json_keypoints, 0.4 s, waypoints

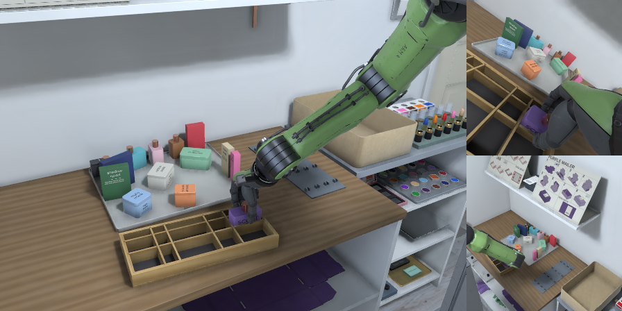R 246 -472 59, 1 0 -100, 1 -100 0, 45, tips 14 17 125, 21 77 126, 4 77 126, -10 40 66. Base. Camera 626 266 662, -37 -79 -48, -91 41 2
{"arm": {"points": [245.7, -472.2, 179.2, 246.1, -439.1, 59.3, 246.6, -504.4, 59.1], "thumb": [14.0, 16.5, 124.9], "index": [21.2, 76.8, 125.9], "middle": [3.6, 76.8, 126.0], "ring": [-10.2, 40.1, 66.1]}, "base": [0.0, 0.0, 0.000]}

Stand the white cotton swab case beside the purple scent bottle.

{"arm": {"points": [245.7, -472.7, 188.0, 246.1, -440.4, 68.2, 246.6, -503.5, 67.8], "thumb": [13.8, 18.4, 124.8], "index": [21.2, 77.4, 125.8], "middle": [3.6, 76.5, 125.0], "ring": [-10.2, 40.1, 65.8]}}
